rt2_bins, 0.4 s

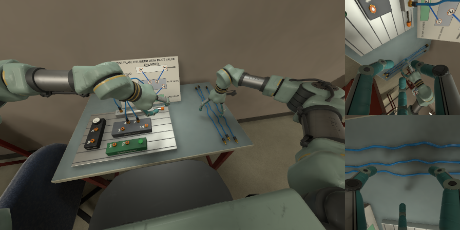R 561 -344 70, 13 -2 -99, -83 54 -12, 124, tips 0 -70 147, 61 35 147, -60 35 147. L 468 -23 238, 41 -49 -77, 91 27 32, 44, tips 0 30 146, 26 -15 146, -26 -15 146. Base. Head -10 48. Camera 104 -15 573, 66 -12 -75, -17 -98 0

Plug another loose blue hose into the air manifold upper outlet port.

0 130 127 120 130 139 130 81 128 134 128 117 123 128 139 122 128 128 128 128 128 128 128 175 128 128 128 128 128 128 128 128 128 128 128 128 128 128
